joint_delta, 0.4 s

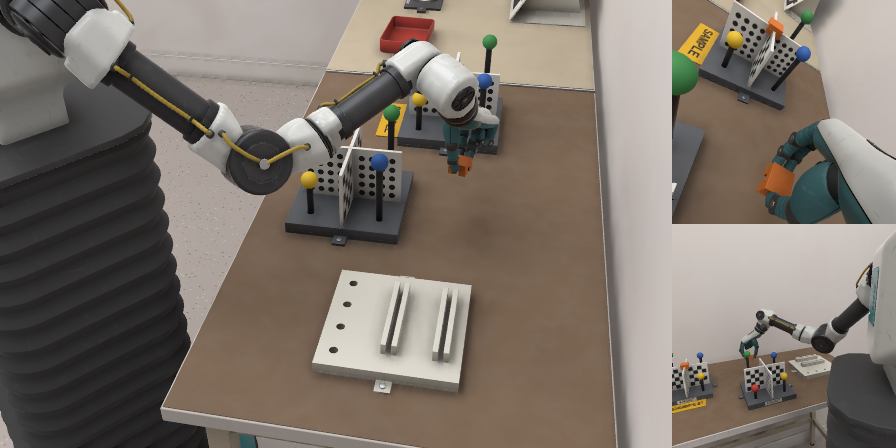R joints 32 27 77 40 -76 -26, 577 -394 107, 0 0 -100, 94 34 0, 26, tips 15 24 124, 24 65 126, 7 66 125, -10 43 56, -22 42 51. Torso joints 431. Base. Camera -346 -1236 901, 49 63 -60, 78 -62 -3

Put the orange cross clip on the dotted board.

R413604735654391562485t504527492i498486496m499488495r500500500l501499500 B500500500
